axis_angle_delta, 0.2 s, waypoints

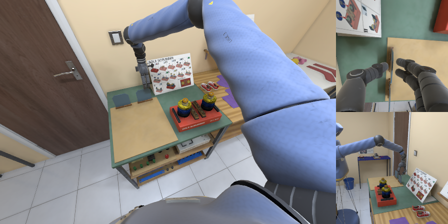R 932 -7 922, -8 -1 -100, -98 -17 8, 18, tips 0 -21 176, 15 20 178, -15 20 178. Head -12 47. Camera 136 -19 1450, 66 -14 -73, -21 -98 0

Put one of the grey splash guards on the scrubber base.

position: -0.2 -0.1 -0.4; rotation: -0.21 0.90 0.37 1.0; gripper: 1.9; thumb: 0.0 0.0 0.0; index: 0.0 0.0 0.0; middle: 0.0 0.0 0.0
